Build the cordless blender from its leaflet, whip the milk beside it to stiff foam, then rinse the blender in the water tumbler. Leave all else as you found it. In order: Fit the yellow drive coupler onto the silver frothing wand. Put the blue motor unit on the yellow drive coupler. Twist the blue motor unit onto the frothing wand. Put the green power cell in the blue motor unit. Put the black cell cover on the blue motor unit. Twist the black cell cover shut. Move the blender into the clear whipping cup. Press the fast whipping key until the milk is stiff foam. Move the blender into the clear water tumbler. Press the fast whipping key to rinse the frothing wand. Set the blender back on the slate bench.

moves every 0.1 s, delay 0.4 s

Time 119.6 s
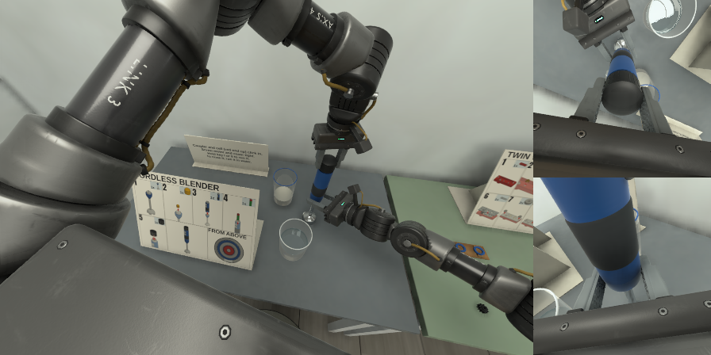C550 R540645355434534567571500570043e626604262 L543604353500600500400500493044e488505333 E522550

hold
hold
hold
L500500500500500500512
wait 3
L500500500500495500500
L500501499500476500500
L500502499500456500500
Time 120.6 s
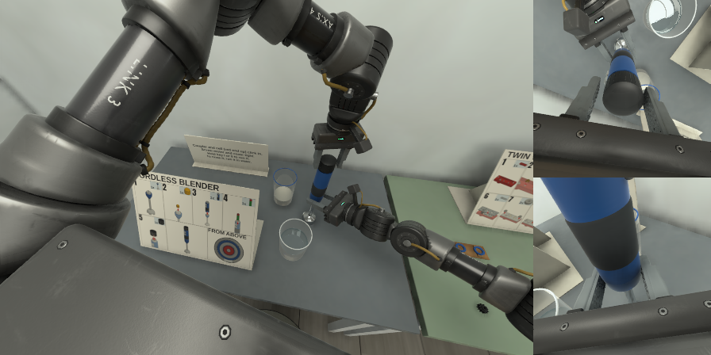C550 R540645355434534567571500570043e626604262 L543604353500600500400500493056e488505333 E522550

L500502500500445500500
L500500501500444500500
L500500500500443500500
L500500500500443500500
L500500500500442500500
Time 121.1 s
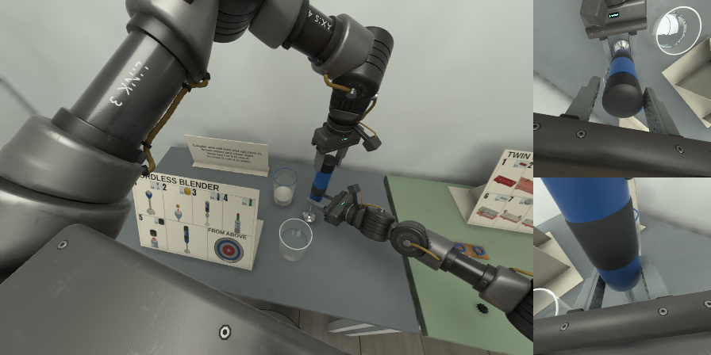C550 R540645355434534567571500570043e626604262 L543604352500600500411500454056e487507335 E522550

L500500500501443500500
L500500499501443500500
L500500499500443500500
L499500500500443500500e499505503
L499500500500443500500e500500500
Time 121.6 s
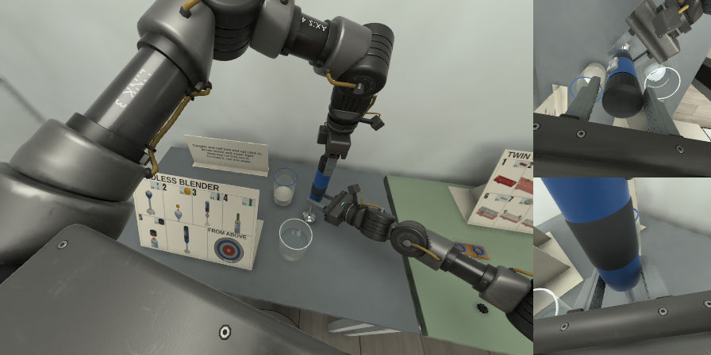C550 R540645355434534567571500570043e626604262 L543604353500600500490500400056e485514340 E522550

L500500500500443500500e500498499
L500500500500443500500e501499499
L500500500500443500500e500500500
L500500500500443500500e501499499
L500500500500442500500
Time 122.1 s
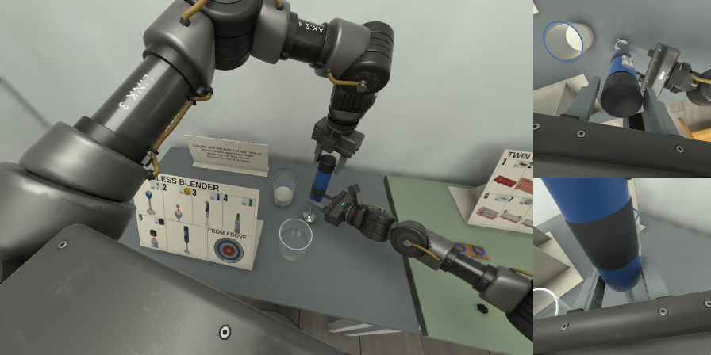C550 R540645355434534567571500570043e626604262 L543604352500600500578500438056e484518343 E522550

L500499500500448500460e500500500
L500500500500467500460
L500500499500487500460
L500500499500498500460
L500500500500506500490
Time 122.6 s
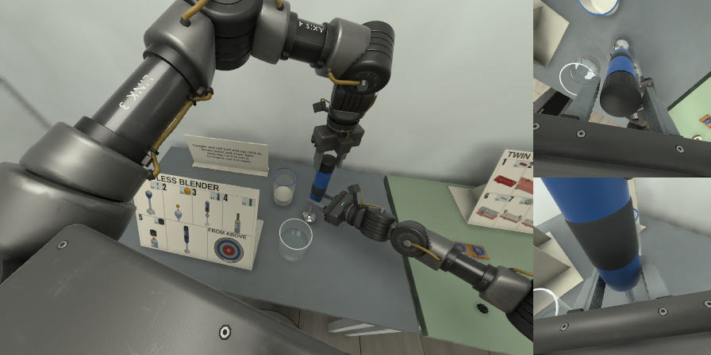C550 R540645355434534567571500570043e626604262 L543604353500600500595500532056e484518343 E522550

L500500500500525500490
L500500500500544500490
L500500499500556500500
L500500500500557500500e503485491
L500500500500557500500
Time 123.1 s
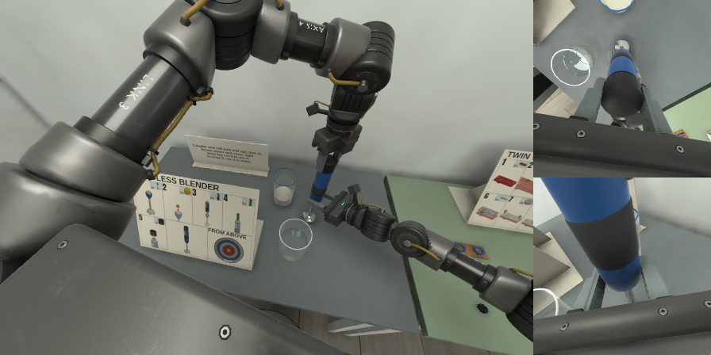C550 R540645355434534567571500570043e626604262 L543604353500600500589500545044e484518343 E522550

L500500500500558500500
L500500500500557500500
L500500500500557500500
L500500500500558500500e503493494
L500500500500558500500e502496496
